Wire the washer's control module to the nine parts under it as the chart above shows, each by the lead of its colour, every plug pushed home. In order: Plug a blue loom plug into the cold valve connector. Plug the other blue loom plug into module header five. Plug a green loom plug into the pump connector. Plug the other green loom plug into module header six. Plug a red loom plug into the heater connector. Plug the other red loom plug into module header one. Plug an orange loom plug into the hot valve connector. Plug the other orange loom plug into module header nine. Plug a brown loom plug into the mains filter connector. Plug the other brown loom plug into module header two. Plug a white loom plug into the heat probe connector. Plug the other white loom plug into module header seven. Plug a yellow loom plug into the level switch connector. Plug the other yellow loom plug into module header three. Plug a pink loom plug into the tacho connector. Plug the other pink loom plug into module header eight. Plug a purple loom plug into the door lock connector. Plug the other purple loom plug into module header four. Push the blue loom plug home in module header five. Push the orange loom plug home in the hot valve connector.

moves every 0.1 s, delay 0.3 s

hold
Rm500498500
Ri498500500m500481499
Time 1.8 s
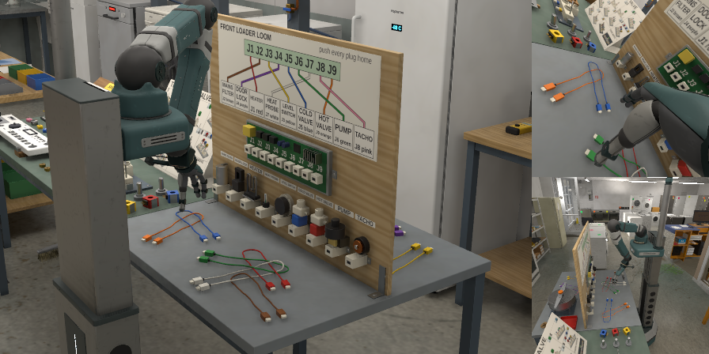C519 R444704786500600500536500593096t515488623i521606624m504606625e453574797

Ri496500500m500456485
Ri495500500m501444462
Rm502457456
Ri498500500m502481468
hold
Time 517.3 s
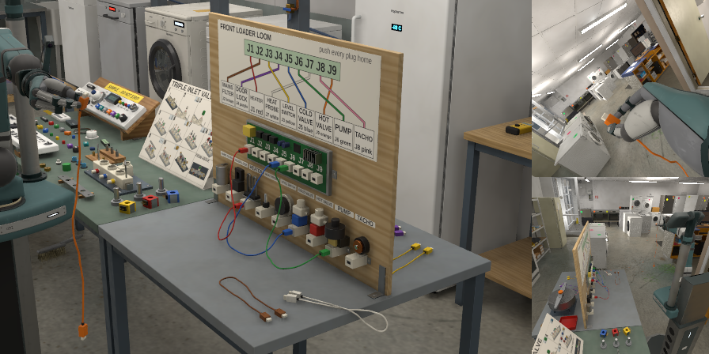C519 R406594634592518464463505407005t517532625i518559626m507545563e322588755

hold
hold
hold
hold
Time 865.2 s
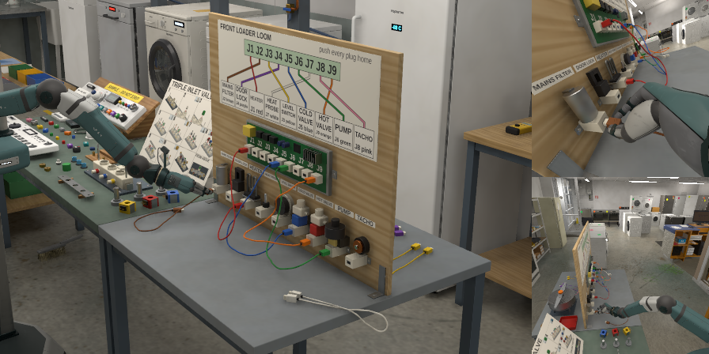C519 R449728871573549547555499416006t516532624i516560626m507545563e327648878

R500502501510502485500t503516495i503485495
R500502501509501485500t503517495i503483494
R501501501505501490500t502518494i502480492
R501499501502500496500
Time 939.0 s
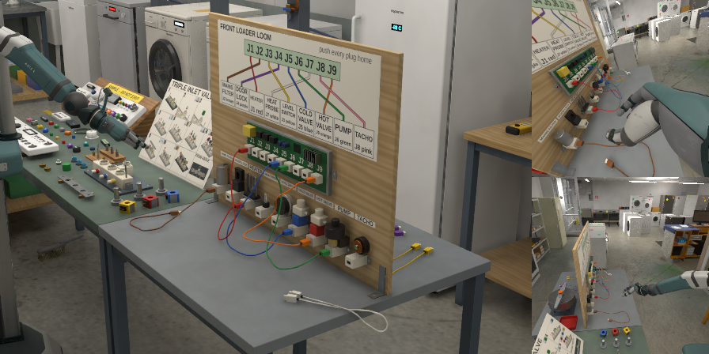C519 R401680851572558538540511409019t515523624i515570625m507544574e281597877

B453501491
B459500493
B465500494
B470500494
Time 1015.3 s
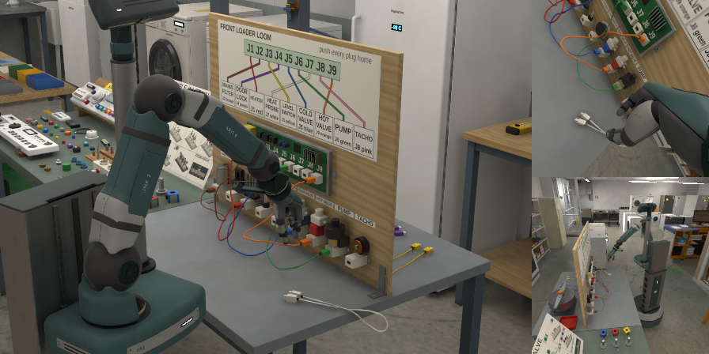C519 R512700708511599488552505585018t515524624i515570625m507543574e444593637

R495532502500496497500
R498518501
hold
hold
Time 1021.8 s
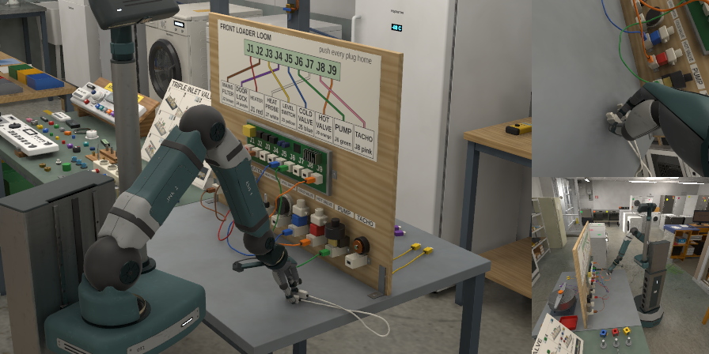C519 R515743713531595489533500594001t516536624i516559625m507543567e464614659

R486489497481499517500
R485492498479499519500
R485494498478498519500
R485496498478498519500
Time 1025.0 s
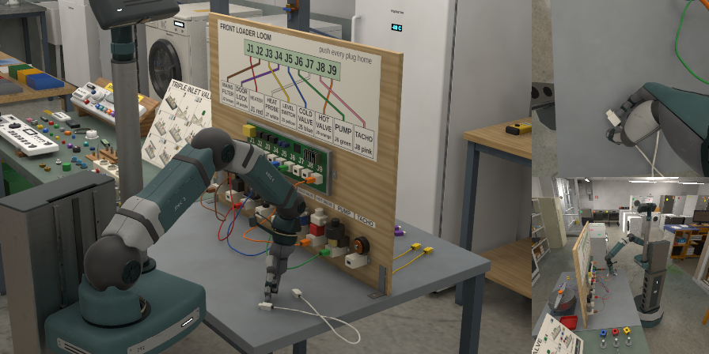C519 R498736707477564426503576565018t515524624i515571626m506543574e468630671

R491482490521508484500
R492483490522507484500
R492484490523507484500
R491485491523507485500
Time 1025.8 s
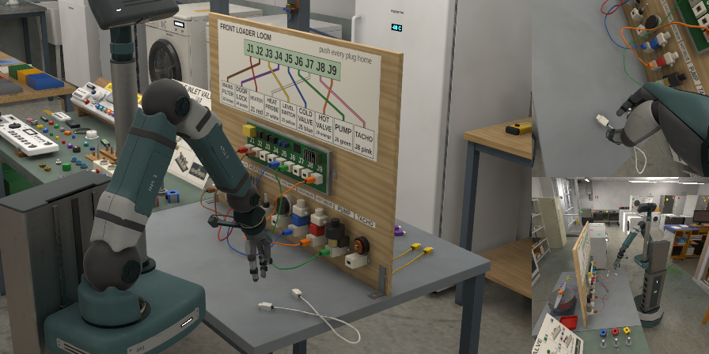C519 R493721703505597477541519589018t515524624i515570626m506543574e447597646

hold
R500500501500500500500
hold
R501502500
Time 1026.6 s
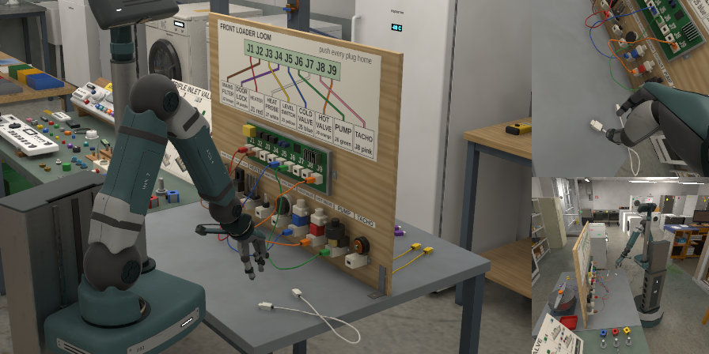C519 R492719702515599493546500589018t515524624i515570626m506543574e442594640

R510537505498494495500
R508534502499497497500
R505524500
R503515499500500499500
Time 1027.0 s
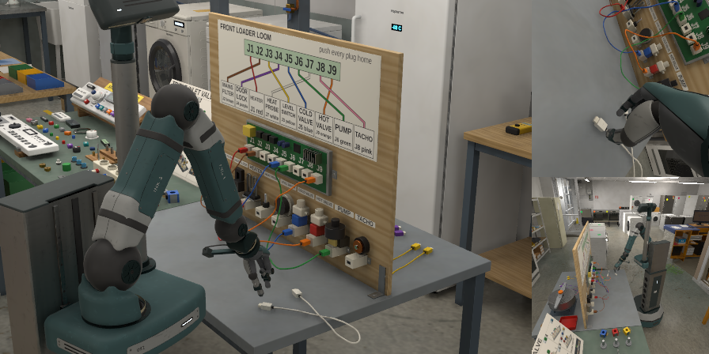C519 R496734705524597491536500593018t515524624i515570626m506543574e451601650

R501507499
hold
hold
Rt500504501i500494500
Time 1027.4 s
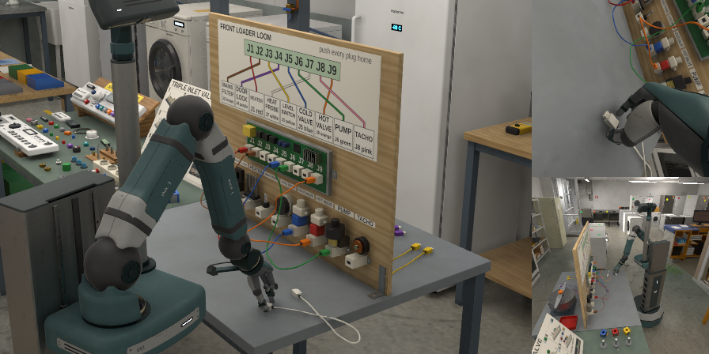C519 R499743705526596490534500594018t515524624i515570626m506543574e458609657

hold
Rt500504500i500493499
Rt500506500i501493500
Rt500506500i501494500
Rt500505500i501495500
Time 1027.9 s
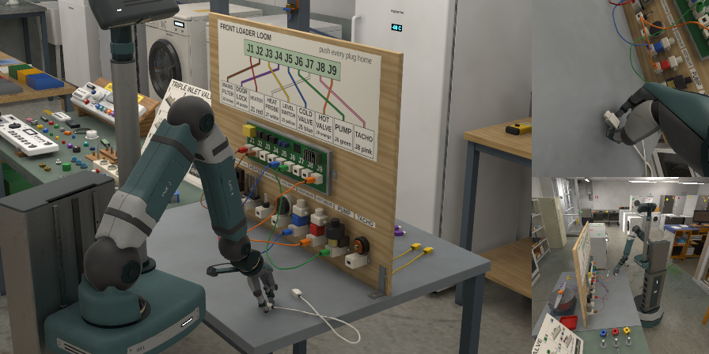C519 R499743705526596490534500594014t515526625i515566626m506543574e458609658

Rt500501499i500497499
Rt500505498i500494498m500500499
Rt501509497i501490497m500500497
Rt501512497i502489497
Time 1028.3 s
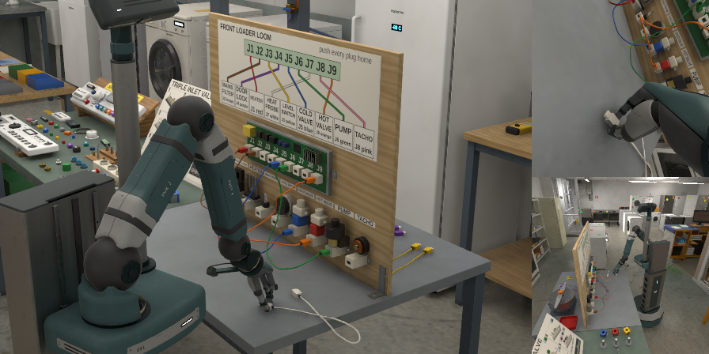C519 R499743705526596490534500594006t515531625i516561626m506543574e458609658

Rm500500497
Rt500508498i501493498m500500497
Rm500500497
Rm500500497
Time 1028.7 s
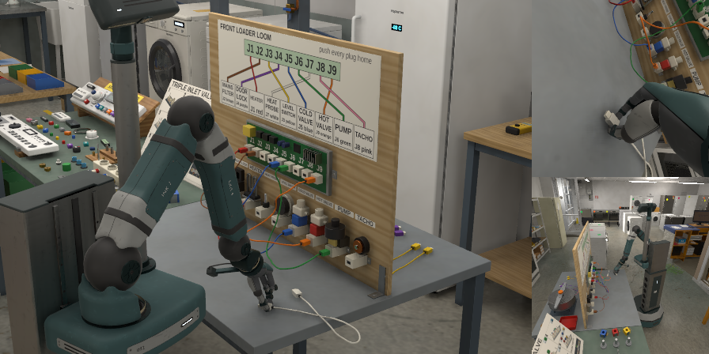C519 R499743705526596490534500594005t515531624i516560626m506543573e458609658

Rt501505499i501495499m500500497
Rt501504499i501496499
Rt500501500i500499500m500500501
Rt500499500i500501500
Rt500497500i500503500
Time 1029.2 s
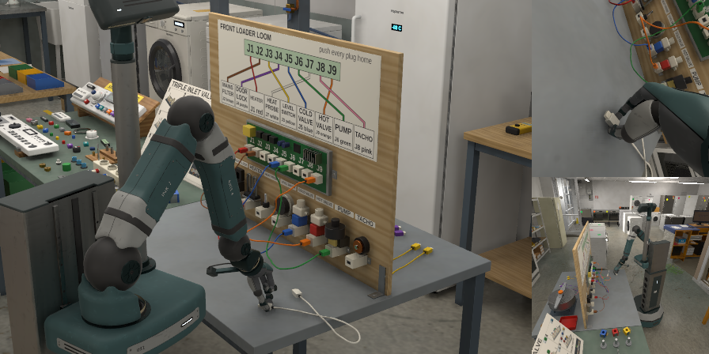C519 R499743705526596490534500594005t515531624i516560626m506544568e458609658

Rt500495500i499505500
Rt500494499i499508499m500500502
Rt500498500i499508499m500499503
Ri499505500m500499503
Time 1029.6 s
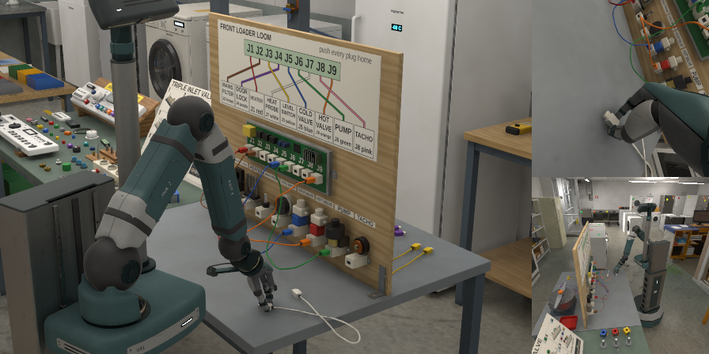C519 R499743705526596490534500594008t515530625i516561626m506544568e458609657

Ri500501500m500500502
R501499500t500501500i500499500m500500502
Ri500498500
R501499499m500501502
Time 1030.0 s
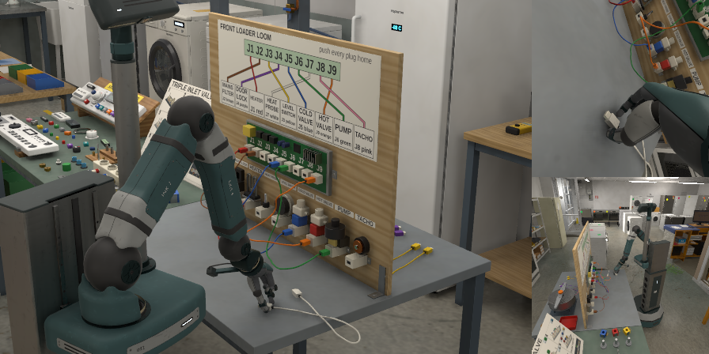C519 R499743705526596490534500594016t515525624i515569625m506543571e458609658

hold
hold
hold
Rt500505500i500494500
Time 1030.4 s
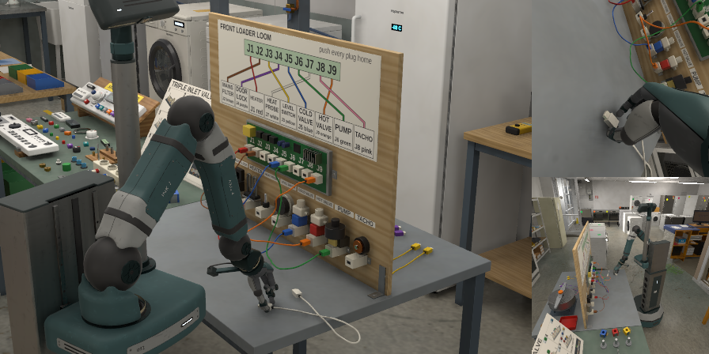C519 R499743705526596490534500594015t515526624i515568625m507543573e458609657

hold
Rt500505500i500494500
Rt500505500i501494500
Rt500505500i501494500
Rt500502499i500496499
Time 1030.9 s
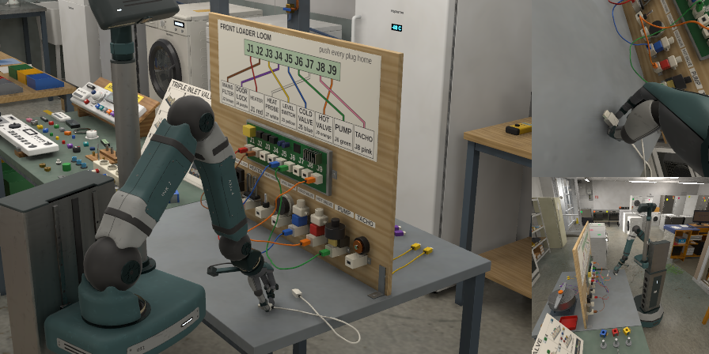C519 R499743705526596490534500594010t515529624i515564626m507544574e458609657

Rt501506498i501493497m500500498
Rt501510497i502490496m500500497
Rt501511497m500500497
Rt501512497i502490497m500500497
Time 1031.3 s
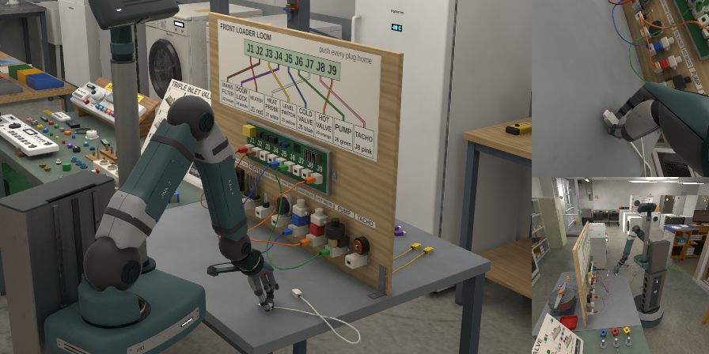C519 R499743705526596490534500594006t515531625i515561626m507544574e458609657

Ri501490497m500500497
Rm500500497
Rt501511497m500500497
R500496500t501515495i502486495m500500497
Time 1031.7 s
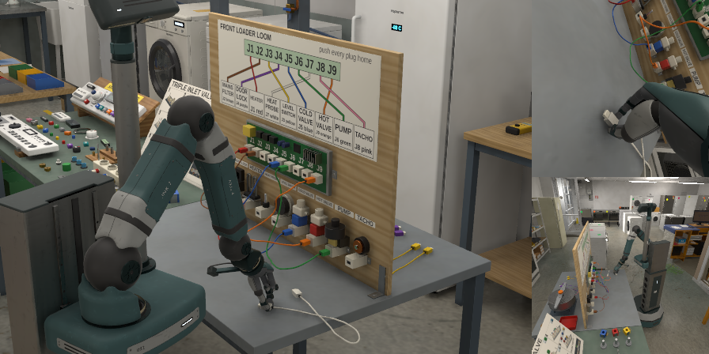C519 R499743705526596490534500594005t515532624i516560625m507544571e458609657

R500490500i503485495m500500497
R500480500501501500500t502516495i503484495m500500497
R500468500i503484494m500500497
R502456501502503501500
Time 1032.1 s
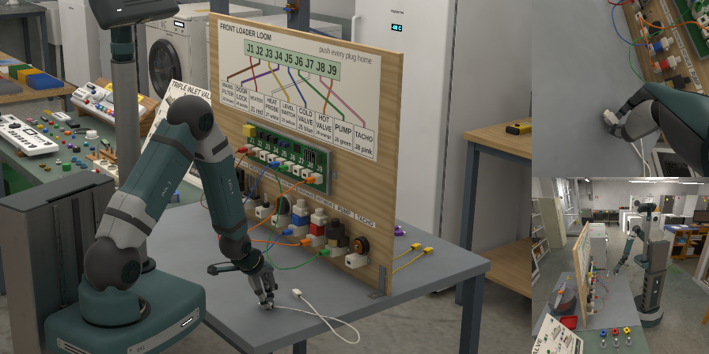C519 R499742705526596490534500594005t515532624i516560625m507544567e458608657

R503448503505506502500
R505445505508510504500
R507444506512514505500
R508444507514515506500
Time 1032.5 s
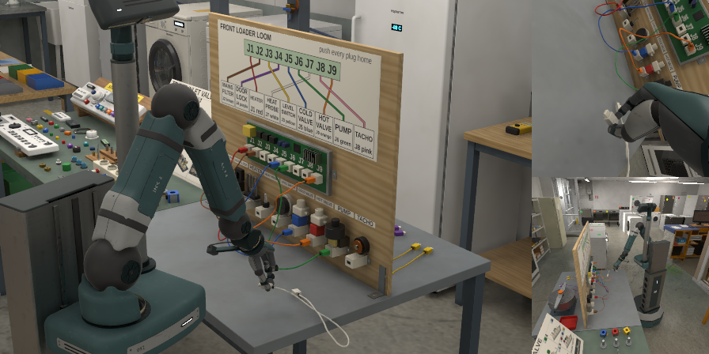C519 R500726705525597492538498593005t515532624i516560625m507544564e451600649

R508444507514515506500
R508445507515515506500
R508446507515514507500
R508446506516514507500
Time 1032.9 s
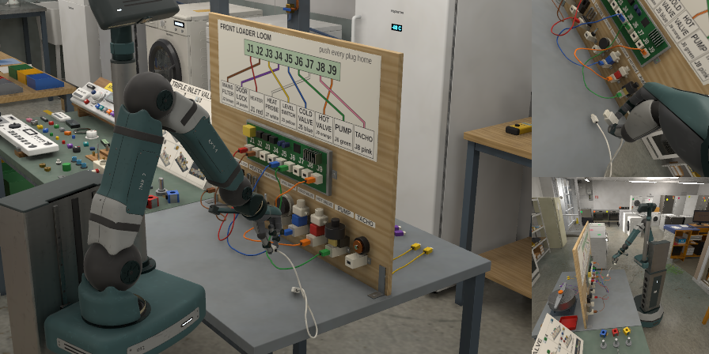C519 R502702709517598506556485581005t516532624i516560625m507544564e440592635

R509445504517515507500
R510445500518516508500
R511446496519516508500
R511447493520516508500
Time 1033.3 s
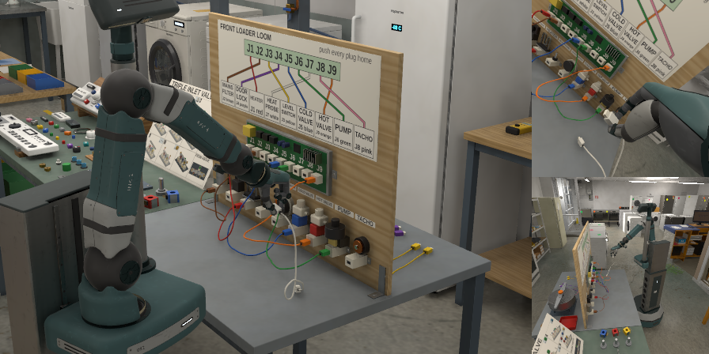C519 R505678712511596526574474562004t516532624i516560625m507544564e431588624

R512447491521516509500
R512447490522516509500
R512447490523515509500
R512447490523514509500
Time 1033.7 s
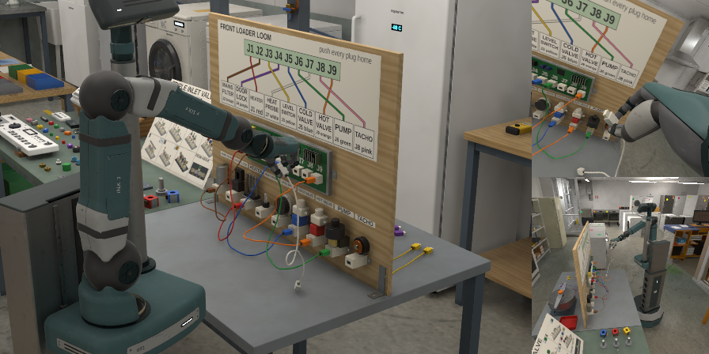C519 R510654712509585551590470533004t516532624i516560625m507544564e423587615

R513448489523514509500
R515450489523513509500
R518450488524513508500
R520452486524512508500
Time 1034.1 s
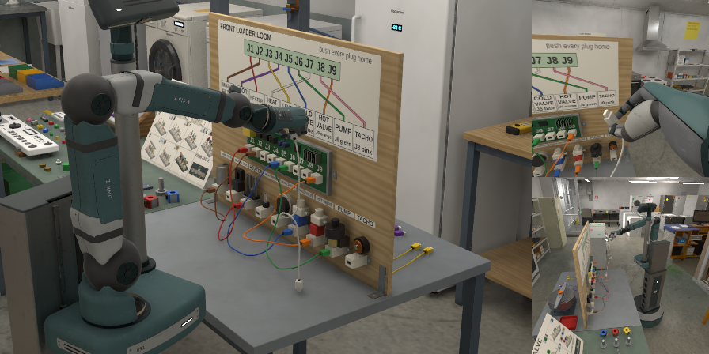C519 R514633709513568572597476506004t516532624i516560625m507544564e416587609

R522454485523511508500
R521459485521510507500
R518468488517508505500
R512479492512505502500
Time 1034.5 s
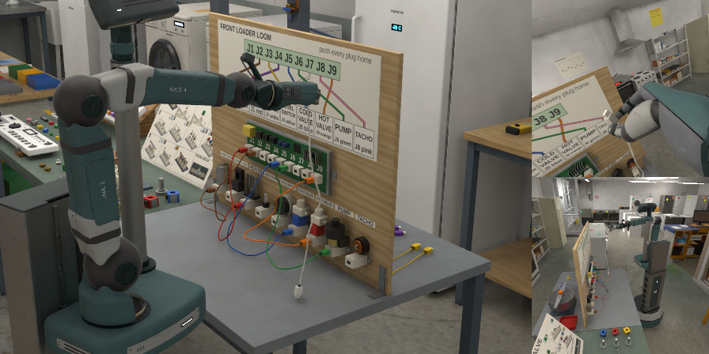C519 R522610704521541589598490481004t516532624i516560625m507544564e413587607

hold
R501498498
R500500499
Rt503516495m500501499
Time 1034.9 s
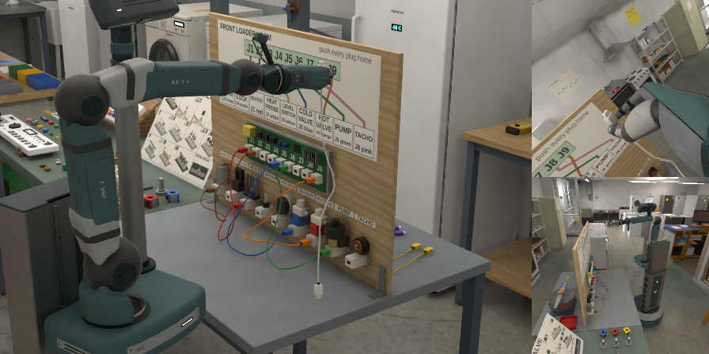C519 R529595700529519594595504470004t516532624i516560625m507544564e414587608

hold
hold
hold
hold
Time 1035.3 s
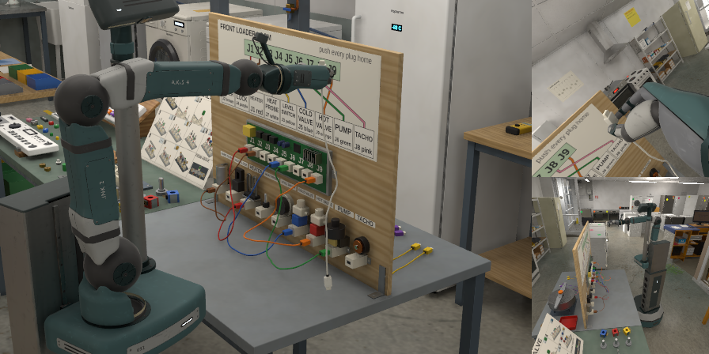C519 R529594699530518594595504469005t516532624i516560625m507545563e414587608

hold
hold
hold
hold
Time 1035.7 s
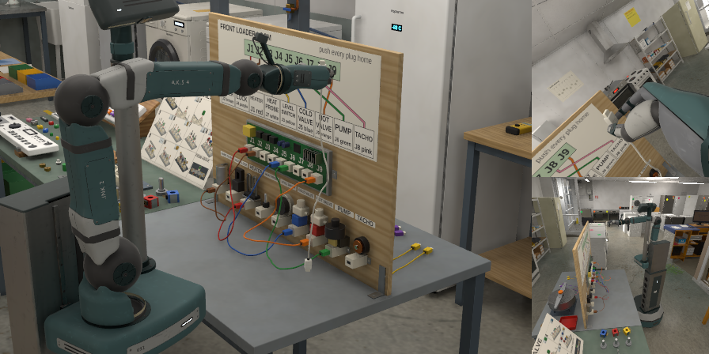C519 R529594699530518594595504469005t516532624i516560625m507545563e414587608

hold
hold
hold
hold
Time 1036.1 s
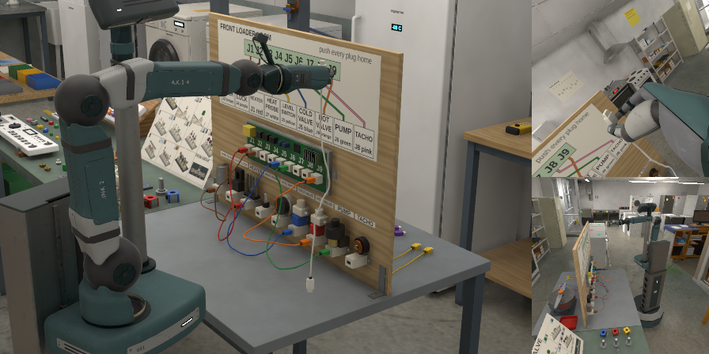C519 R529594699530518594595504469005t516532624i516560625m507545563e414587608

hold
hold
hold
hold
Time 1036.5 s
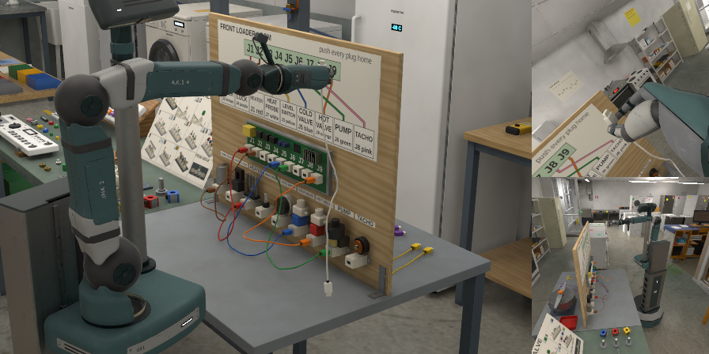C519 R529594699530518594595504469005t516532624i516560625m507545563e414587608

hold
hold
hold
hold
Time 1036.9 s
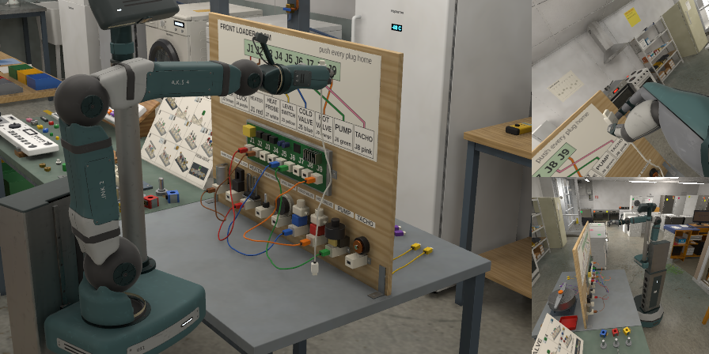C519 R529594699530518594595504469005t516532624i516560625m507545563e414587608

hold
hold
hold
hold
